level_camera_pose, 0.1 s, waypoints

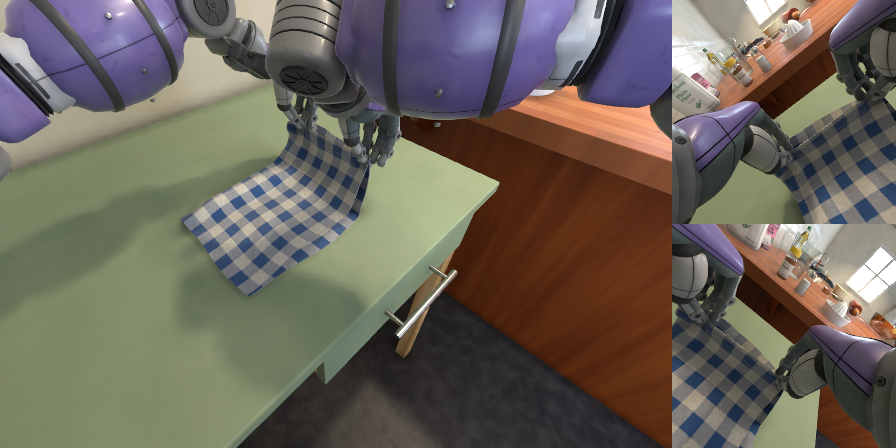R 44 258 395, 7 99 8, 61 -11 79, 0, tips 16 44 122, 21 57 125, 4 54 124, -12 51 122. L -60 258 499, 8 99 7, -75 10 -65, 0, tips 16 -43 123, 22 -57 126, 4 -54 123, -13 -51 122. Base. Head 6 46. Camera 1149, 0 72 70, 100 0 0
R511564349507599508561489579000t500500500i500500500m500500500r500500500 L485565375508599507425510435000t500500500i500500500m500500500r500500500 B500500500 E500500

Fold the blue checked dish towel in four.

R508561345510599512560484578000t501515493i499487495m500496498r500501500 L482562371510599508424513436000t502484493i498512495m500503499 E499500
